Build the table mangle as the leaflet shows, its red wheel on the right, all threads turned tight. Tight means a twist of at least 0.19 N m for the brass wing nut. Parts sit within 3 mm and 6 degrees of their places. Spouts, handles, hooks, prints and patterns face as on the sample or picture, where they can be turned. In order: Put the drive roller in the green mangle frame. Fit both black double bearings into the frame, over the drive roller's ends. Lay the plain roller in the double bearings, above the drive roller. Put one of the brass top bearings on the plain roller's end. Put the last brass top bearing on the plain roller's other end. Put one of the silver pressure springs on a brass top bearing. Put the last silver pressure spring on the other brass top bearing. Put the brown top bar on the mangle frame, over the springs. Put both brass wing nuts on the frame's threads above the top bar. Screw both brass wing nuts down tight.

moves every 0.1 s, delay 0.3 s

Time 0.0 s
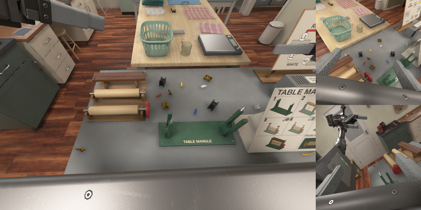C556 R571538306401507510512531594110e651587259 L468523319557550565571511430110e368498277

hold
R500498500 L500498500
R500493500e500493500 L500493500e500493500
R500485500e500485500 L500485500e500485500
R500478500e500478500 L500478500e500478500
R500473499e501474501 L500473499e500476499
R500473499e501474501 L500473499e500476499
R500476500e500476501 L500476500e500477500
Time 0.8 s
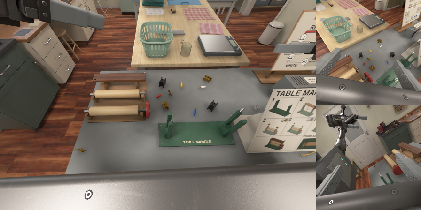C556 R571538306401507510512531594110e651587259 L468522319557550565571511430110e368498277

R500477501e500477501 L500477500e500477500
R500477500e500477500 L500478500e500478500
R499478500e500478500 L500478500e500479500
R499479499e500479500 L500479500e500479500
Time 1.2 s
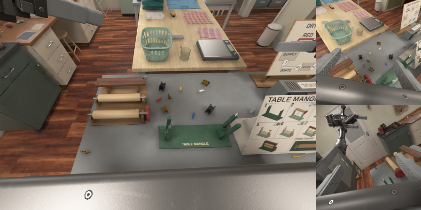C556 R571537306401507510512531594110e652586259 L468521319557550566571511430110e368497277

R500479500e500479500 L500479500e500479500
R500480500e499480500 L499480500e500479500
R500480500e499479500 L499479500e499479501
R500482500e499481498 L500482500e499479501
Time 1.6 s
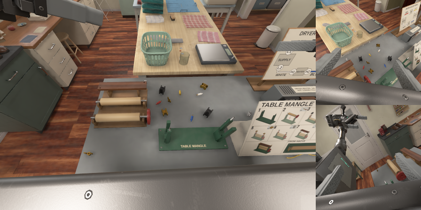C556 R571536306401507510512531594110e652586259 L468521319557550565571511430110e368497277

R500487500e499485498 L500487500e500482501
R500494500
L500498500
hold
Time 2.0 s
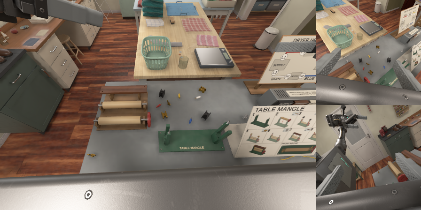C556 R571537306401507511512531594110e652586259 L468522320557550565571511430110e368498277

hold
hold
L500500500
L499504502498498499500
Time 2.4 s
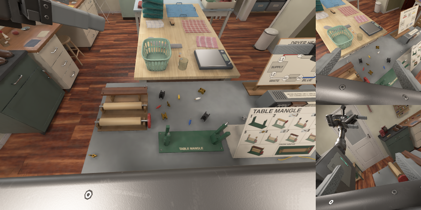C556 R571538306401507511512531594110e651587259 L468523319557550565571511430110e368498277

L498511506494496497500e500498498
L498521511489492495500e500493492
L497530515486489493500e503490491
L497538517483486491500e508485491
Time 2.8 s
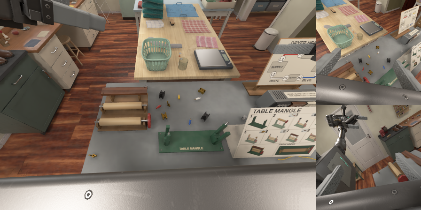C556 R571538306401507511512531594110e651587259 L468524320556550565572509431110e368498278

L497542517481484490500e511485498
L497545516481482490500e515487506
L497546515481481491500e517494517
L496547514481480491500e517500524
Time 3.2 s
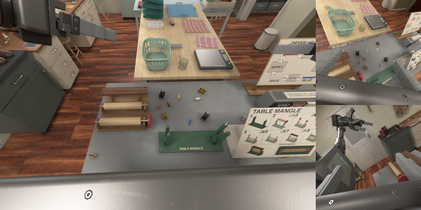C556 R571538306401507511512531594110e651587259 L467537326552558563582488444110e370494275

L496548513481479491492e517504529
L495549510483479491500e517507529
L494549507483479492486e516509529
L492549504484478492500e517510528
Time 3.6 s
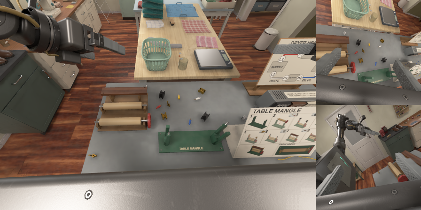C556 R571538306401507511512531594110e651587259 L465556332543569558590465474110e376491280

L492549502484477493495e518511529
L492550498485476493500
L493549497486475494494
L493549495487475494500
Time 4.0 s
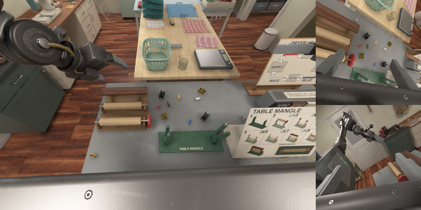C556 R571538306401507511512531594110e651587259 L463576335535577553587453511091e382495292

L493549493487475494494
L494549491488474495500e528519530
L494548491488474496494e532518528
L495548491489473496500
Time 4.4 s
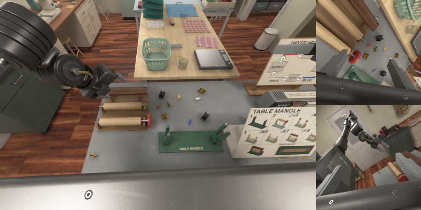C556 R571538306401507511512531594110e651587259 L460596334525585547573451549079e391501304

L495548490490473496500
L495548489492473497500e526539527
L495547488492473497500e524543524
L496544488493474498500e519546521
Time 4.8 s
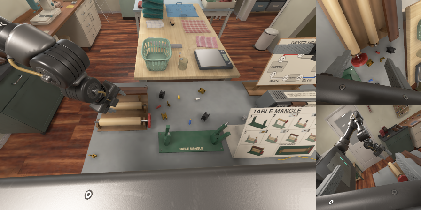C556 R571538306401507511512531594110e651587259 L458615330514591540546458579073e403510316

L497539490494476499500e516543516
L498530492496482499500e511535510
L499519495498488499500e507522506
L499509497499494500500e502512503
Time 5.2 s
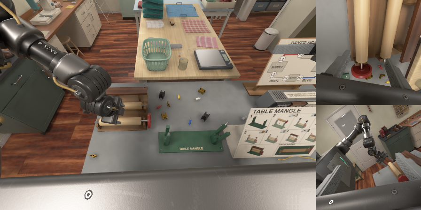C556 R571538306401507511512531594110e651587259 L456634326503594534512466593073e412526325

hold
hold
hold
hold
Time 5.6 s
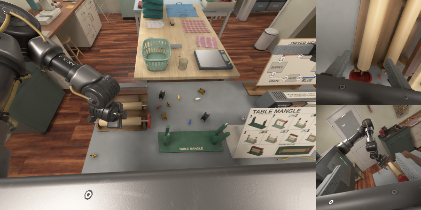C556 R571539306401507511512531594110e651587259 L456641324499595531498469595073e415537328

L500504501
L500509503
L499517506
L498524509e487530499
R499500500 L498530511e482541498
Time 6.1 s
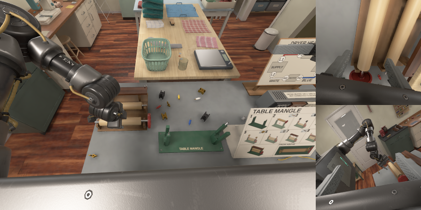C556 R571539306401507511512531594110e651587259 L456642324499595531498469595073e415538328

L498532512e485539496
L499530510e491530497
L500526509501500499500e495523496
L501521507
